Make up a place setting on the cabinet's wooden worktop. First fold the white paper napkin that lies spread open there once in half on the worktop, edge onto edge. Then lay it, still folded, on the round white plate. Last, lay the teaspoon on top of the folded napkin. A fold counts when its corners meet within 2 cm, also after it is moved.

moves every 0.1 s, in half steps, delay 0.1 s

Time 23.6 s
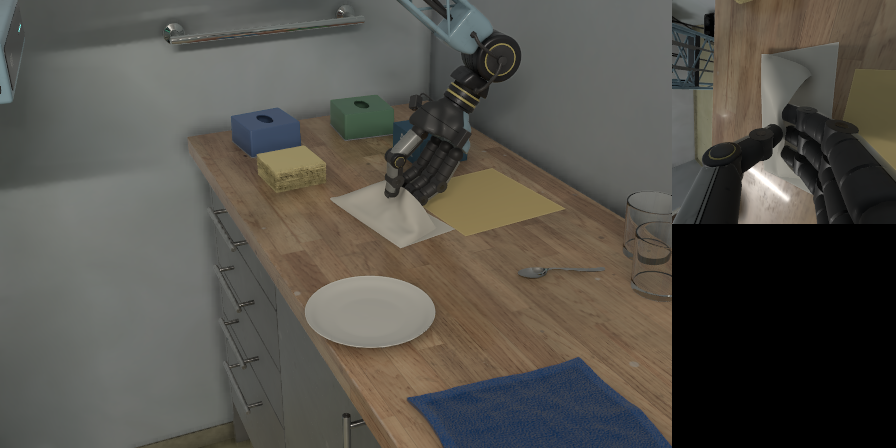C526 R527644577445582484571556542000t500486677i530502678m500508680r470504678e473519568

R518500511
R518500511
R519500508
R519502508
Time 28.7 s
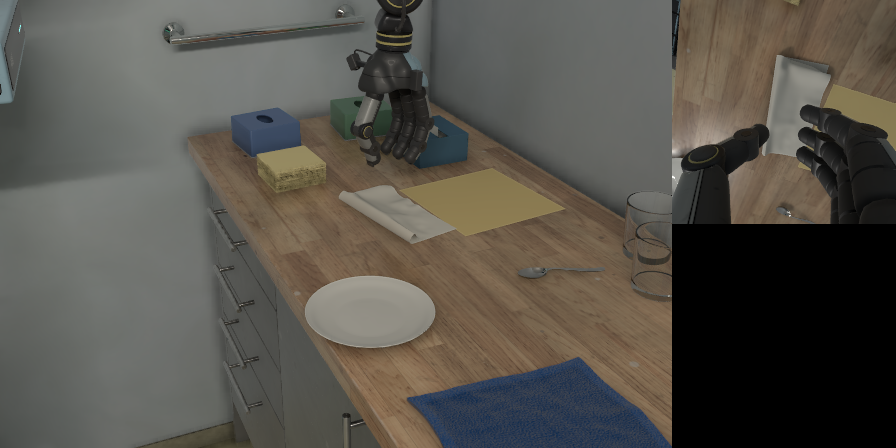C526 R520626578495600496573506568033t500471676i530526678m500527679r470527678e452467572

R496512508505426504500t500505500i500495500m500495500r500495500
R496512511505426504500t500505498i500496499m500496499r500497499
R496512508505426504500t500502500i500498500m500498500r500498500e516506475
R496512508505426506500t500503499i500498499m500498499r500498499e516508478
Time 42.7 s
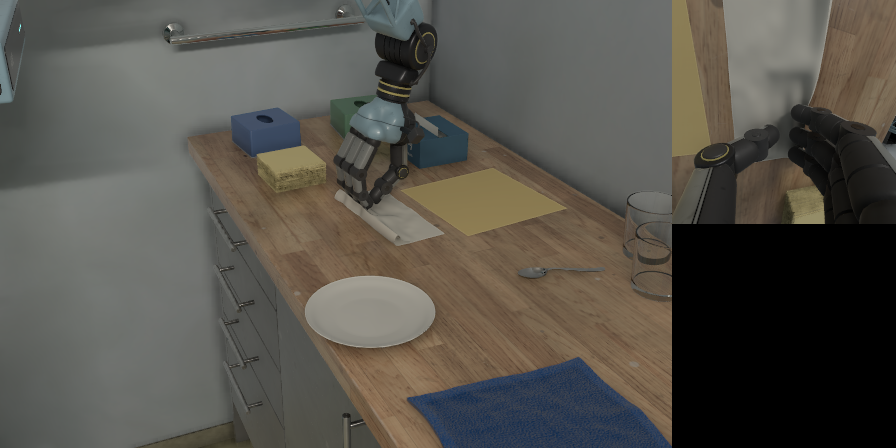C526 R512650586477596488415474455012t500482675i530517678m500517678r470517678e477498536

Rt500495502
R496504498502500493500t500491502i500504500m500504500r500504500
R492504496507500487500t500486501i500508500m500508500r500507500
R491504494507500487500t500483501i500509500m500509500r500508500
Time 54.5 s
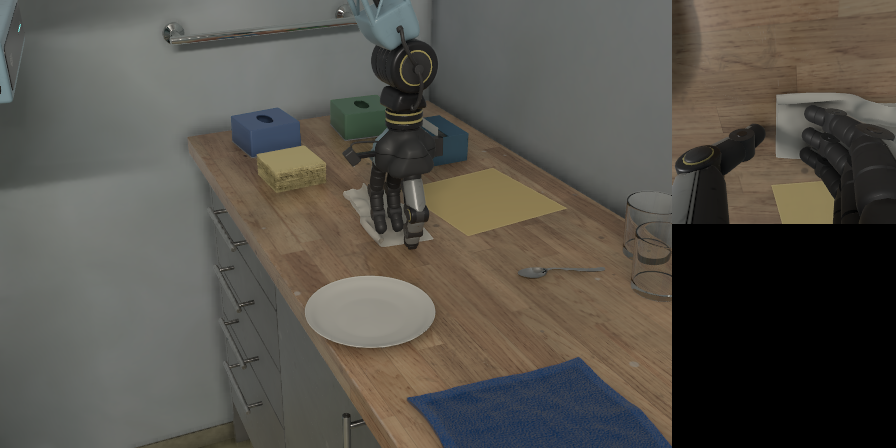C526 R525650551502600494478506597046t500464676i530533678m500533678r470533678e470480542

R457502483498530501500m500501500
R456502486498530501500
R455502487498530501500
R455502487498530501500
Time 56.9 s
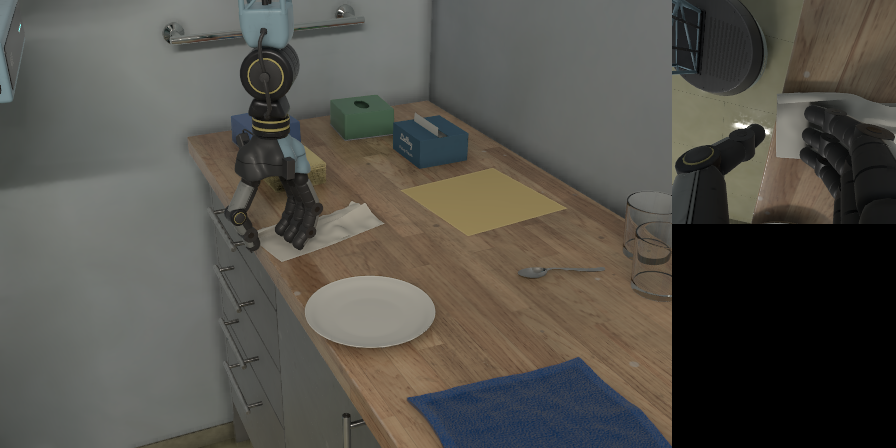C526 R469651547496600497586505551046t500464676i530533678m500533678r470533678e461467551

R458502504498524501500
R462500506500520500500
R474500502501512502500m500501500
R490502500
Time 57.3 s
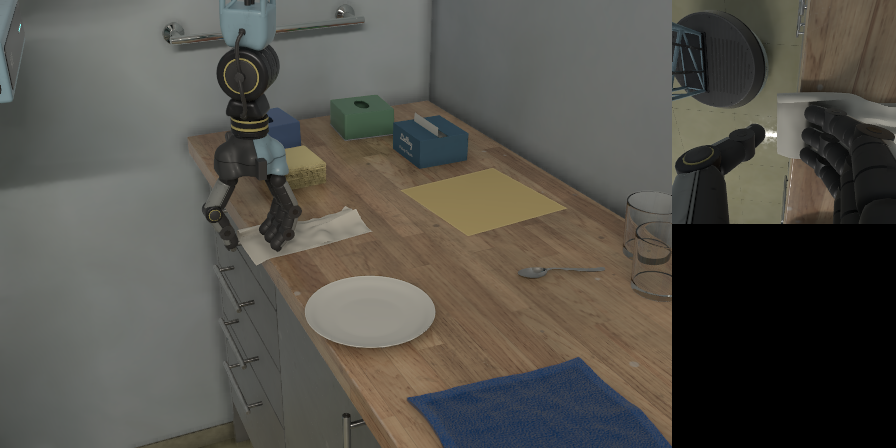C526 R461651548495600498593505537045t500464676i530533678m500533678r470533678e461466549

hold
hold
hold
hold
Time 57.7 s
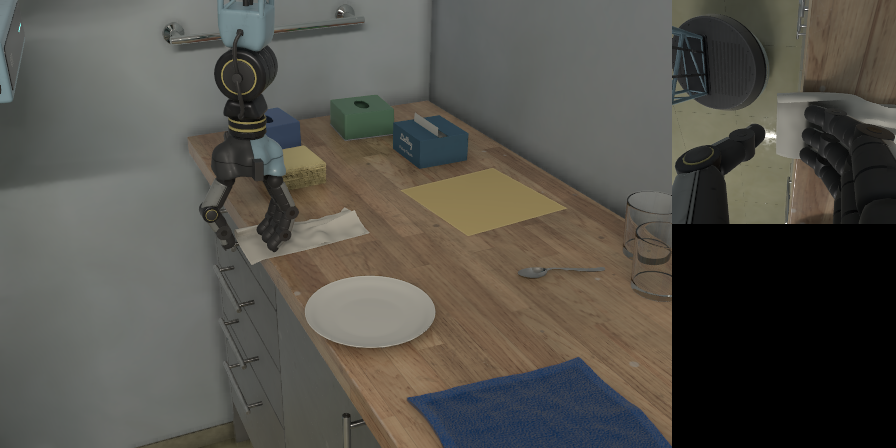C526 R460651548495600498593506537046t500464676i530533678m500533678r470533678e461466549

hold
R495494496504500489500r500501500
R491488494507500477500
R483492491511500469500
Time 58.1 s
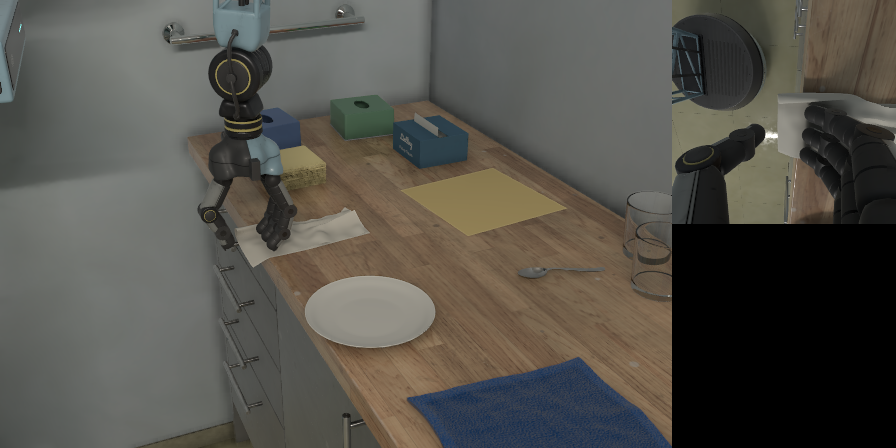C526 R460650548500600499593500537046t500464676i530533678m500534678r470533678e462466546

R477504490513500465500e538538378
R478512491515498463500
R481516495515498463500
R485516497515500463500r500499500
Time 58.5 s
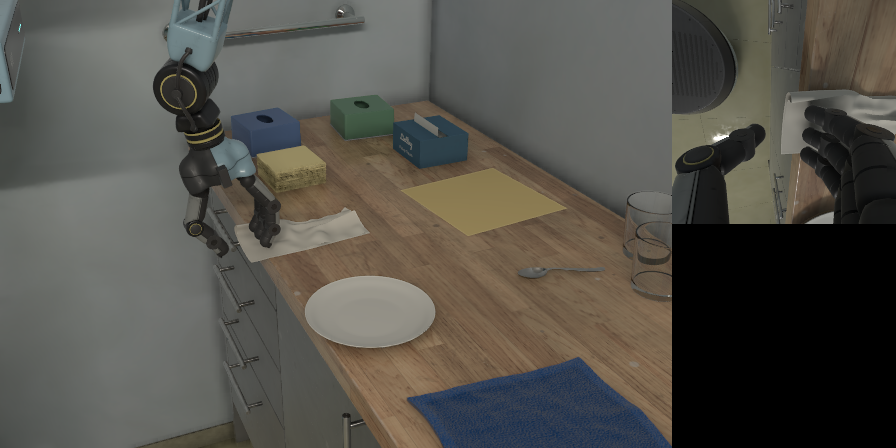C526 R457651546524597508590474536046t500464676i530533678m500534678r470534678e468472524

R492514499515500463500
R497514500515500463500
R500516500516500462500e535626443
R503516500516500462500e528632448
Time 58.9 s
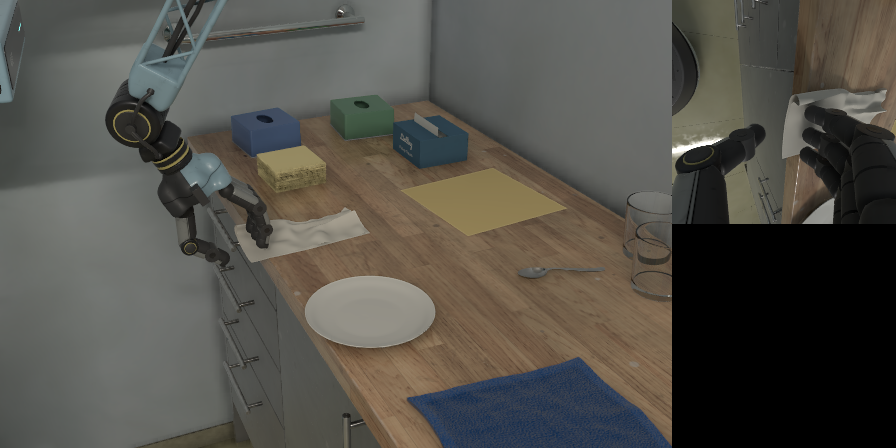C526 R456654546547586518580449532046t500464676i530533678m500534678r470533678e476492511

R503516500514500462500e522636460
R504516502514498462500
R506514505513498465500
R518510507509500476500
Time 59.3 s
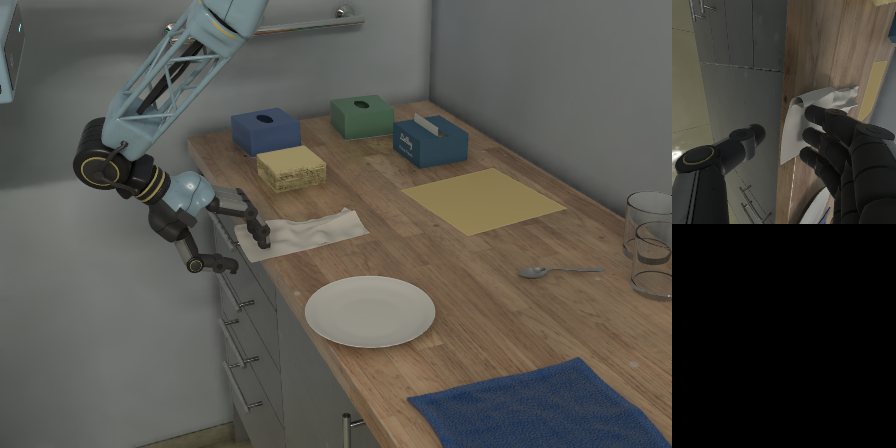C526 R457656547567569527564428526046t500464676i530533678m500534678r470533678e481518502

R528508511
R535506513502500496500
R531502514
R520500507
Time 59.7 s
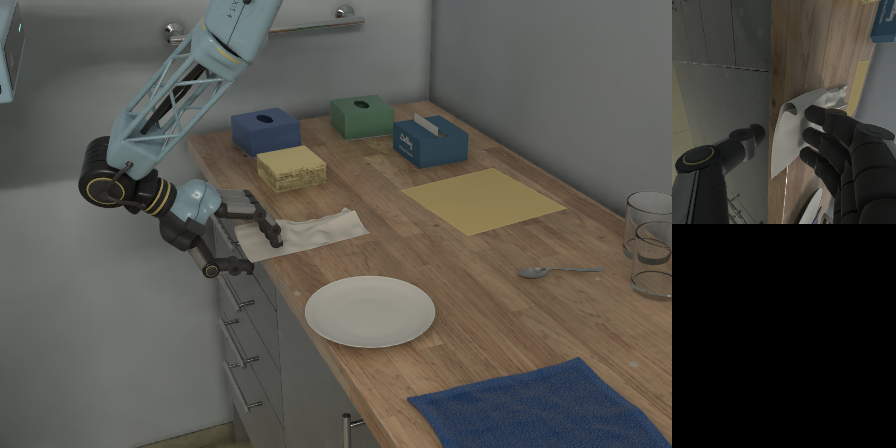C526 R463658549573562529558422523046t500464676i530533678m500534678r470533678e482526502

hold
hold
R498498501
hold
hold
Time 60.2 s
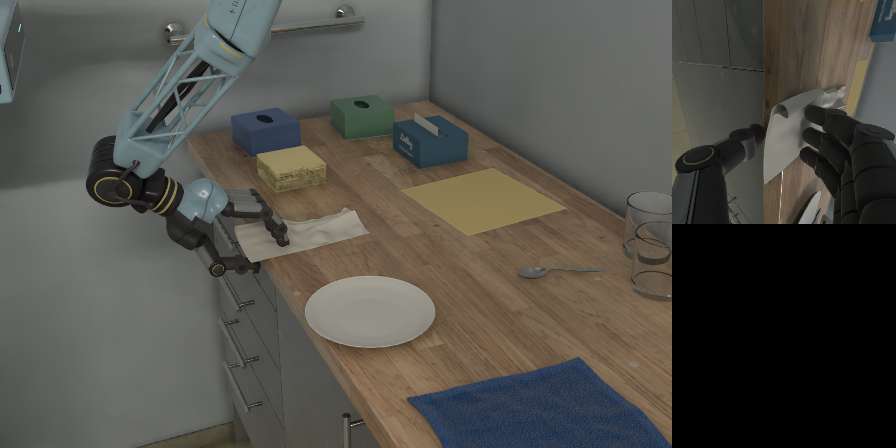C526 R465657550573562529558422523046t500464676i530533678m500534678r470533678e482524503

R499490498t500501500i500499500m500498500r500499500
R496480498t500505500i500496500m500495500r500495500
R496474498
R496474498i500496500m500495500r500495500
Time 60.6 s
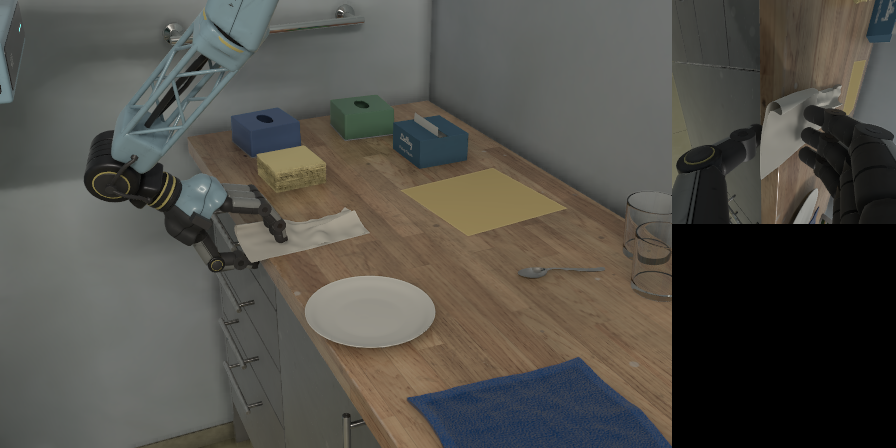C526 R464655550573563529558422523041t500466676i530531678m500531678r470531678e481522503

R493482498t500504500i500496500m500495500r500495500
R490490497t500504500i500496500m500495500r500495500
R492498496t500504500i500496500m500495500r500495500
R493500498t500504500i500496500m500495500r500495500
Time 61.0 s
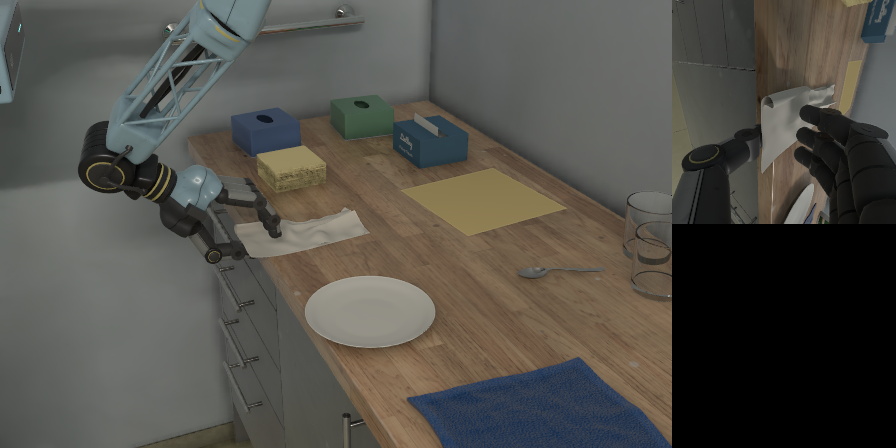C526 R463651549573562529558422523031t500471676i530527678m500525678r470525678e481519502

R493502498t500504500i500496500m500495500r500495500
R493502498t500504500i500496500m500495500r500495500
Rt500504500i500496500m500495500r500495500
R497500500t500504500i500496500m500495500r500495500
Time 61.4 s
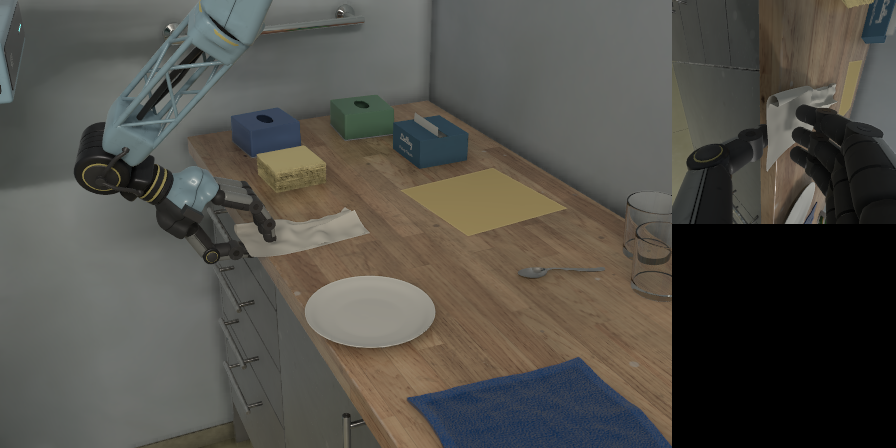C526 R462652548573562529558422523021t500475675i530522678m500520678r470519678e481520502

Rt500504500i500496500m500495500r500495500
Rt500504500i500496500m500495500r500495500
Rt500504500i500496500m500495500r500495500
Rt500504500i500496500m500495500r500495500
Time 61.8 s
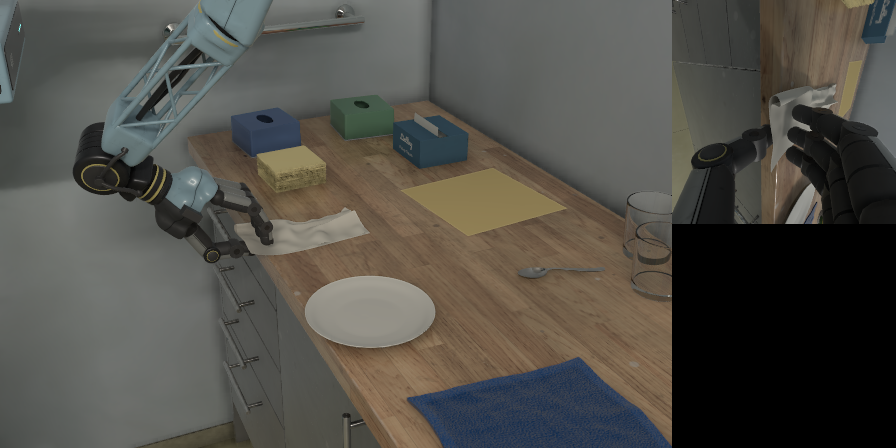C526 R461652548573562529558422523011t500480675i530517678m500514678r470513678e481521502

Rt500504500i500496500m500495500r500495500
Rt500504500i500496500m500495500r500495500
Rt500504500i500496500m500495500r500495500
Rt500504500i500496500m500495500r500495500
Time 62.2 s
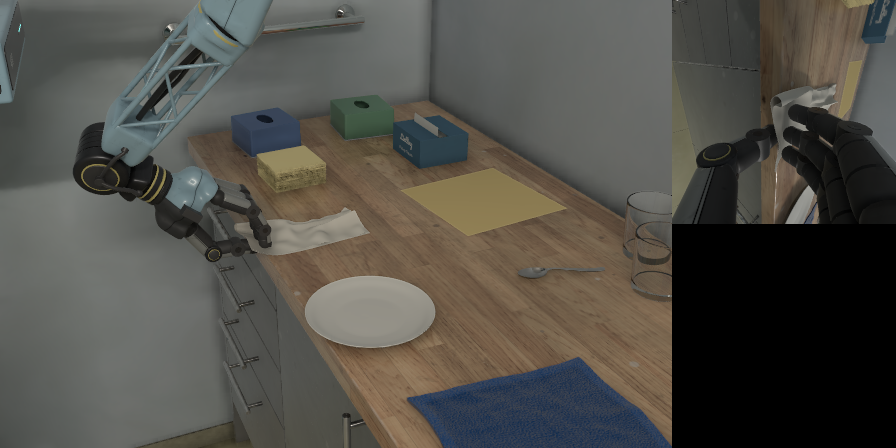C526 R461652548573562529558422523001t500484675i530513678m500508678r470508678e481521502

Rt500504500i500496500m500495500r500496500
Rt500505500i500495500r500497500
Rt500506500i500495500
Rt500501499i500495500m500496498
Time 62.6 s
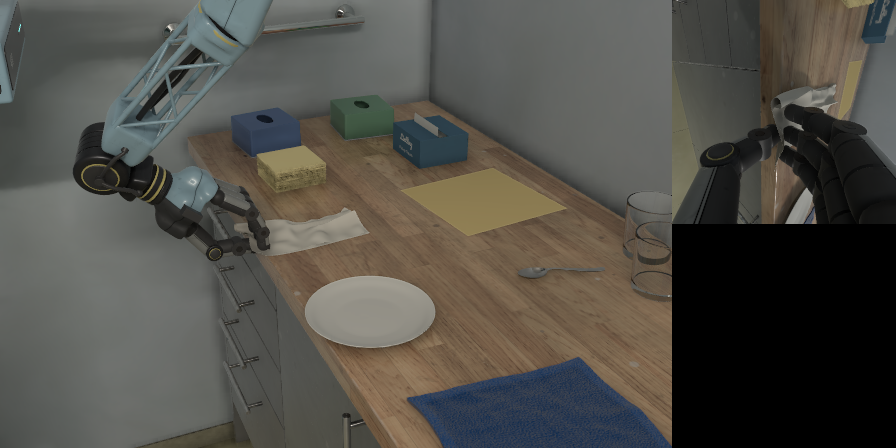C526 R461652548573562529558422523000t500485677i530508678m500508680r470503678e481521502

Ri500495500
Rt500504498i500501500m500494498
Ri500502500r500499500
Rm500495498
hold
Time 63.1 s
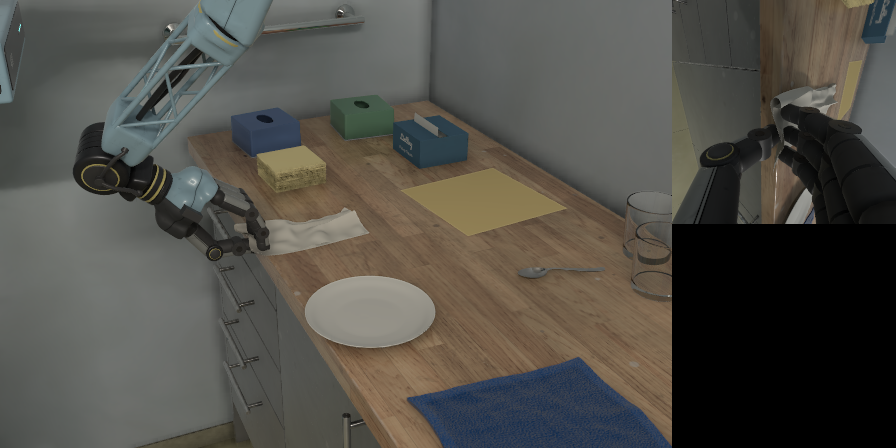C526 R461652548573562529558422523000t500485677i530505678m500507680r470503678e481521502

hold
R504492489500494500500
R509478473498484501500e491440474
R516468458498476504500e481406469
R522462450498472507500
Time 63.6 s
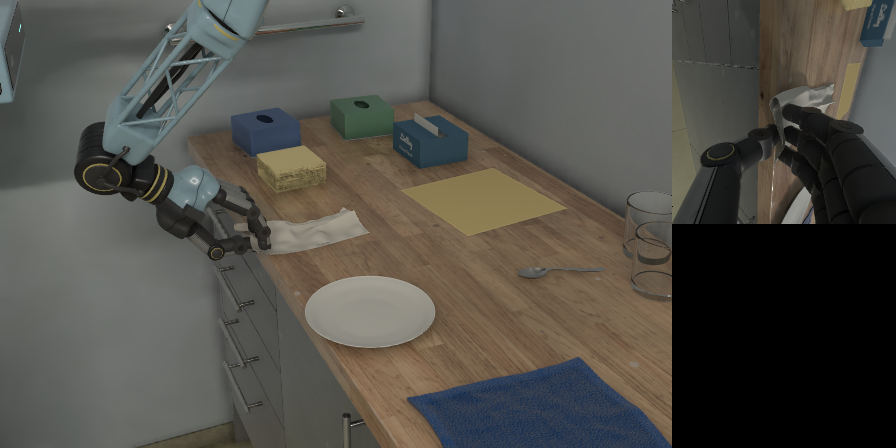C526 R462650546571563532557422526000t500485677i530506678m500508680r470502678e480516500

R527462449498470507500
R531462449496466505500
R534466449496464505500
R538468451495462506500
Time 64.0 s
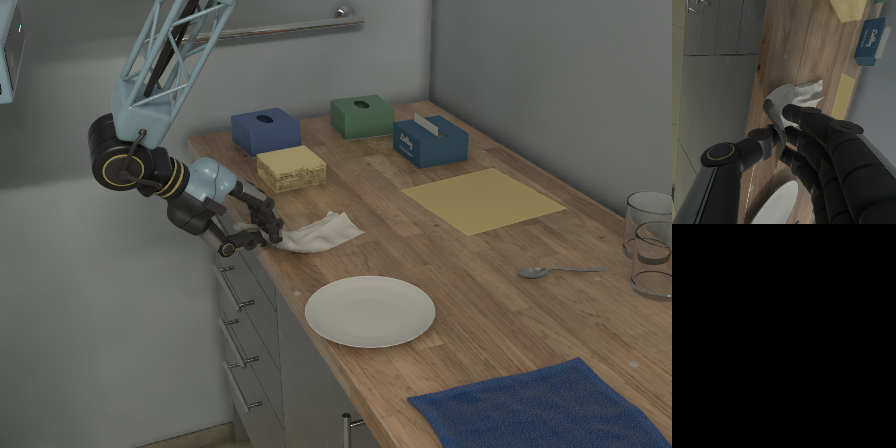C526 R467642536560566545552425540000t500485677i530506678m500508680r470502678e474492494

R543470454495462506500
R546470455495460506500
R549472455494460505500
R553476457494460505500
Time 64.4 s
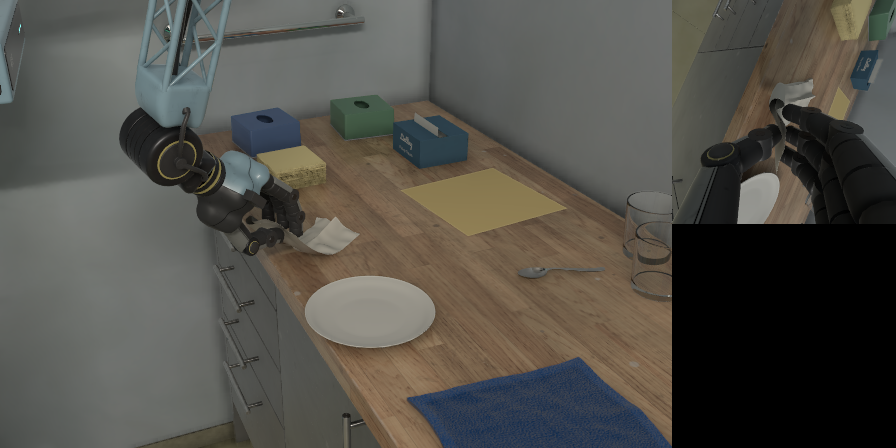C526 R475636527543570557542428556000t500485677i530506678m500508680r470502678e465474490

R555478460494458505500e487470513
R555480460495458504500e497482522
R555486460494458502500
R555490463494458502500
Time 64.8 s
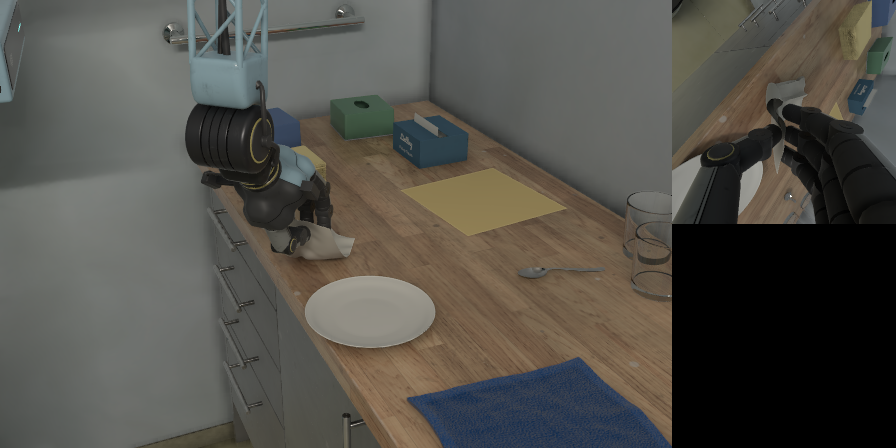C526 R486631518523574564525432569000t500485677i530506678m500508680r470502678e462466492

R554490462496460501500
R552494460496460501500
R550498457496464501500
R550500457494468499500
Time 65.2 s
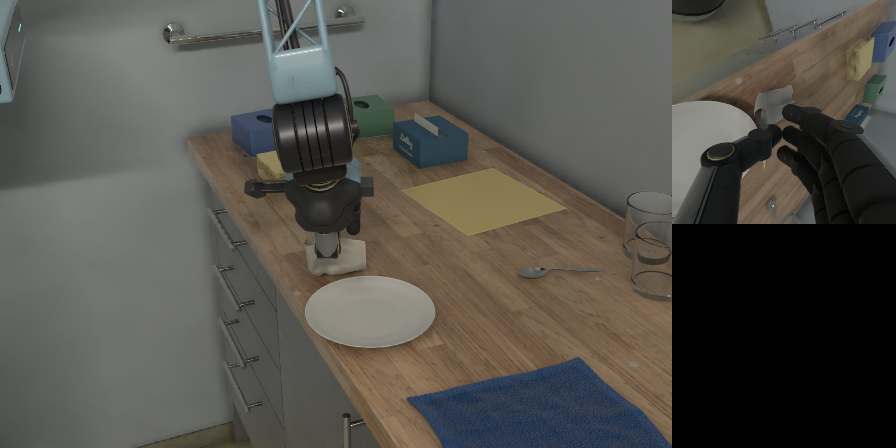C526 R496629509503576565503435576000t500485677i530506678m500508680r470502678e465470497

R543504457494474499500
R538502464494480499500
R523502475497486500500
hold
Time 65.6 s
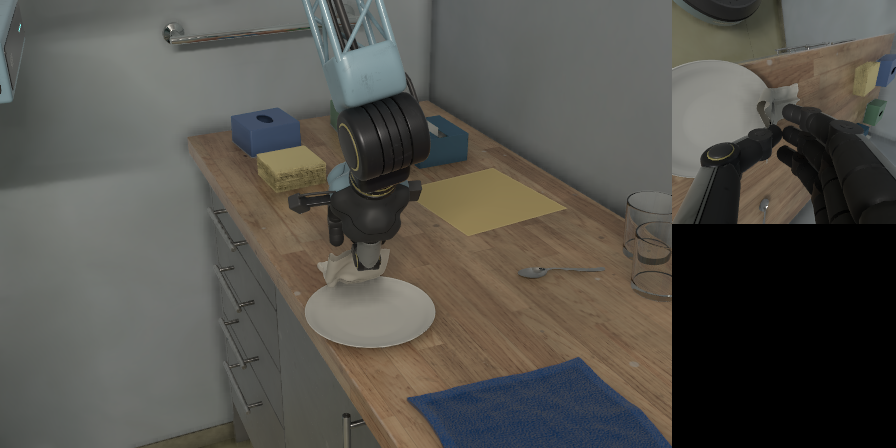C526 R506630500490579561488438578000t500485677i530506678m500508680r470502678e469477499

hold
hold
hold
R503506488
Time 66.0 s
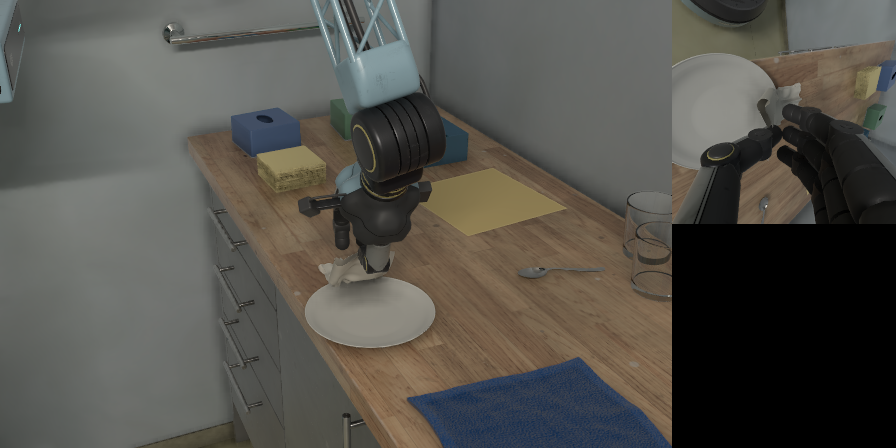C526 R507629499489579560486439578000t500485677i530506678m500508680r470502678e469478499

R503510475497502500500
R502512466
R503510468
R503510468500502500500
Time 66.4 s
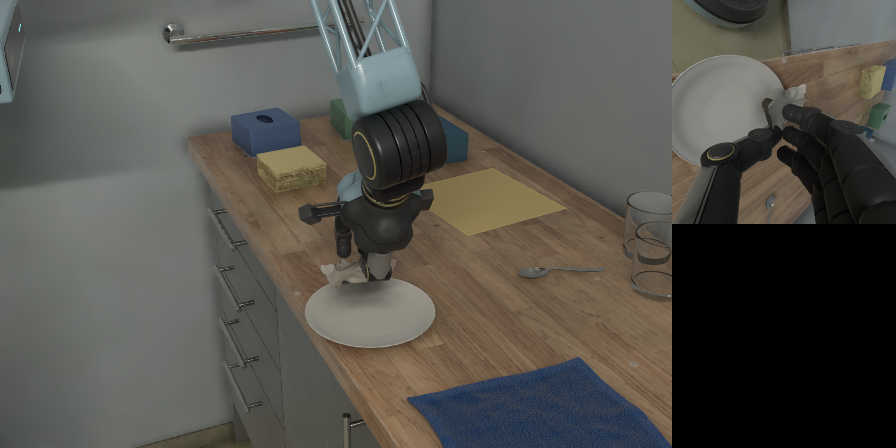C526 R507631495489580560486439578000t500485677i530506678m500508680r470502678e470480498

R503510470
R501506482
R502502496499500498500
hold
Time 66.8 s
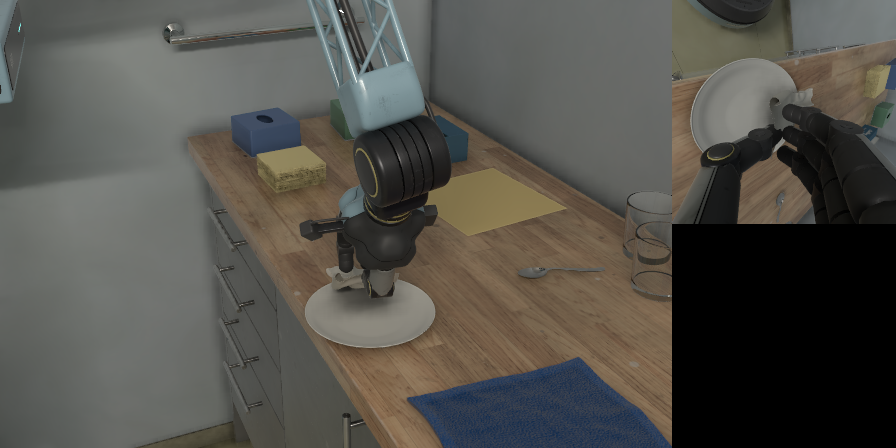C526 R508633489490579560487439578000t500485677i530506678m500508680r470502678e470483494

hold
hold
R495488516
R492476536e489468516
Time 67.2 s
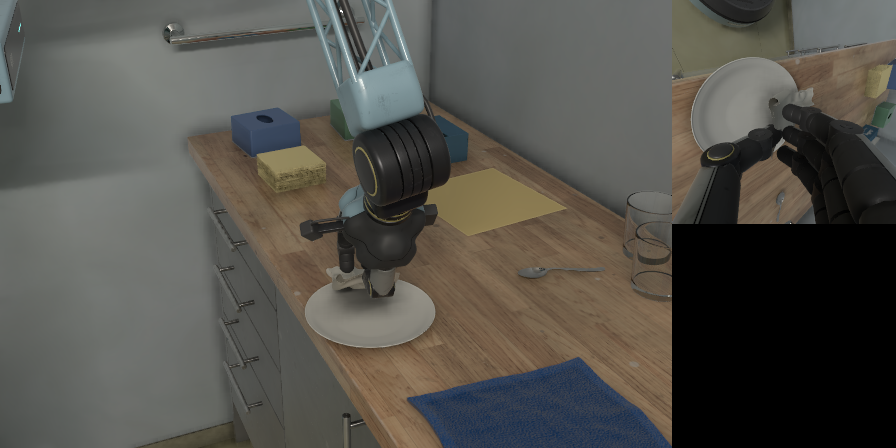C526 R508633489490580559487440579000t500485677i530506678m500508680r470502678e470482494

R489468548
R489466548
R490466546
R491464547
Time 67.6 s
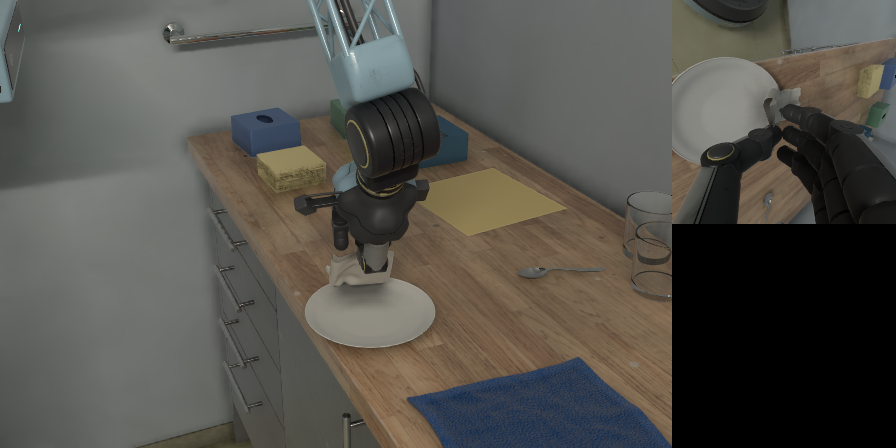C526 R506628497490580559487440579000t500485677i530506678m500508680r470502678e468475499

R492464539
R495464529
R497468520
R497470515501500502500
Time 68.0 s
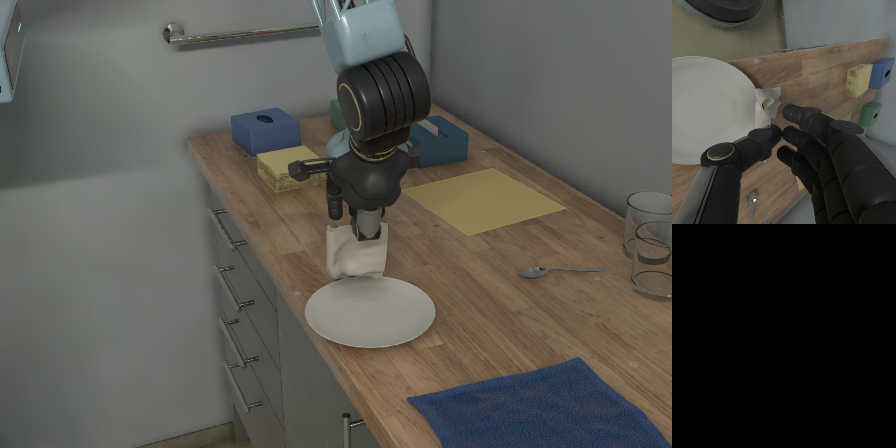C526 R505620506491580559487440579000t500485677i530506678m500508680r470502678e464467505

R498470511
R498470511
R497470510
R499468508
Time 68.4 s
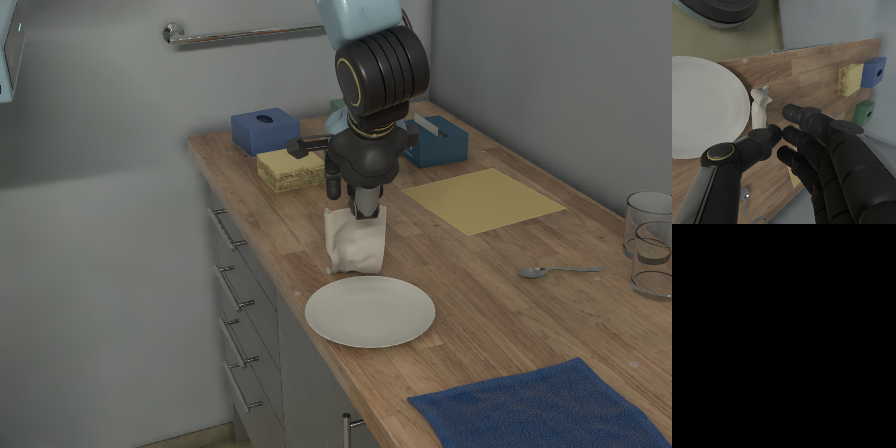C526 R504614508490580559487440579000t500485677i530506678m500508680r470502678e462462508

R499468508
R499468508
R499470508
R499474508
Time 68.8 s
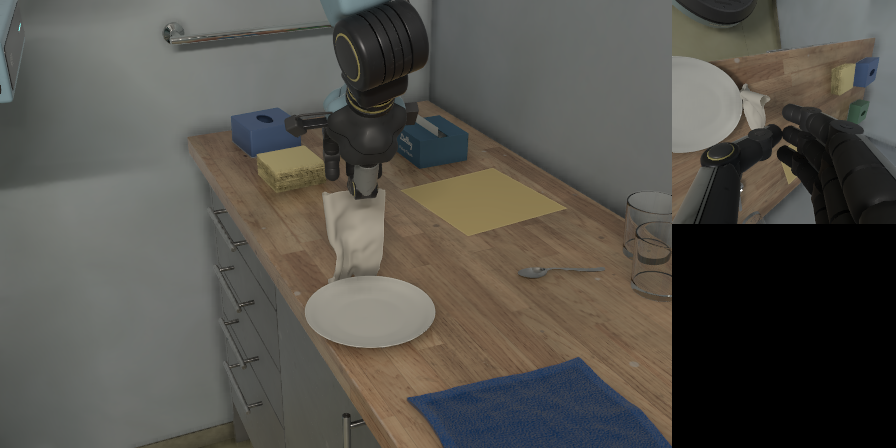C526 R504607510490580559487440579000t500485677i530506678m500508680r470502678e458457510

R499482506
hold
hold
hold
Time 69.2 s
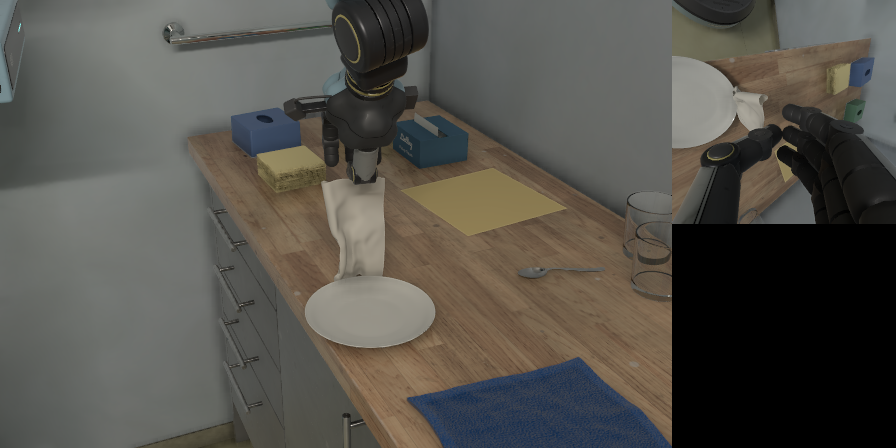C526 R504603511490580559487440579000t500485677i530506678m500508680r470502678e457454511

hold
R500500500
hold
hold
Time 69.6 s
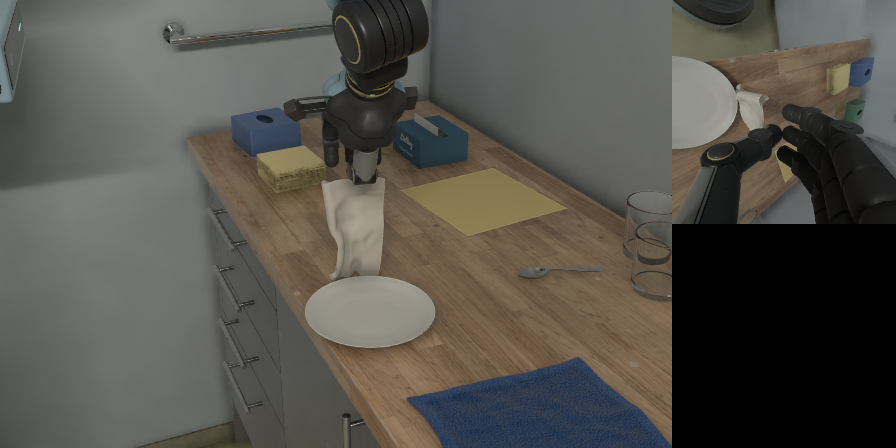C526 R504603511490580559487440579000t500485677i530506678m500508680r470502678e457454511

hold
hold
R502484496
R503470490500498500500
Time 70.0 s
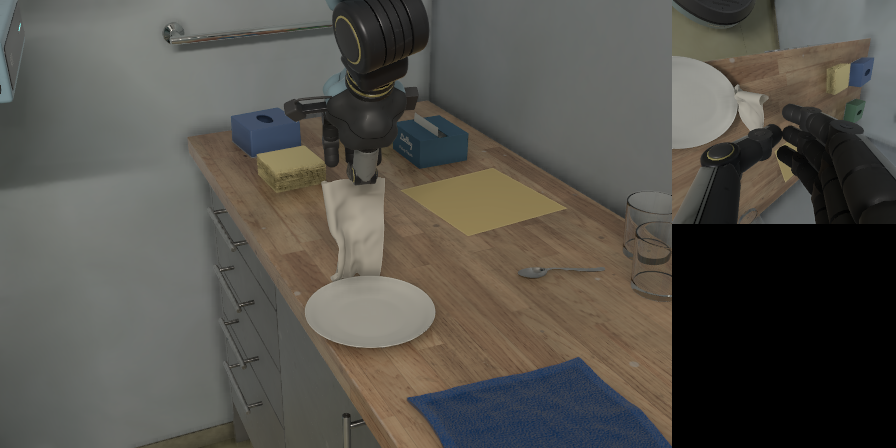C526 R504603511490580559487440579000t500485677i530506678m500508680r470502678e457454511

R504468479e487484490
R505478471
R509498463
R508516458
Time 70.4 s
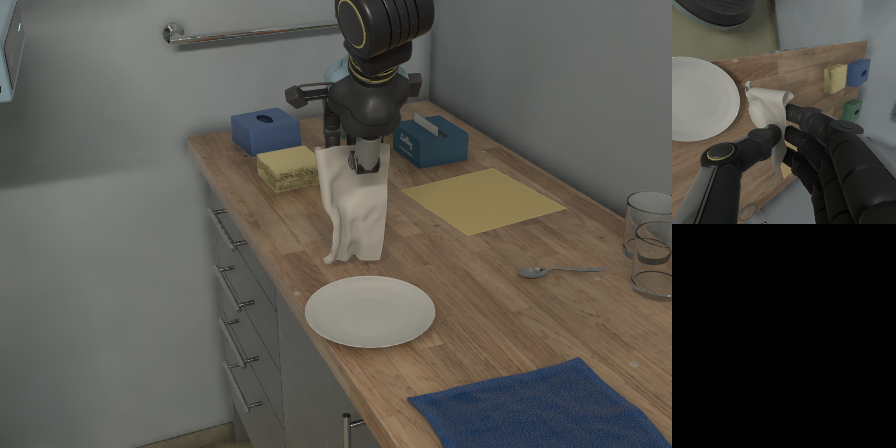C526 R504598507490580559486440579000t500485677i530506678m500508680r470502678e455452509

R507526457
R507528457
R505530461
R506534465
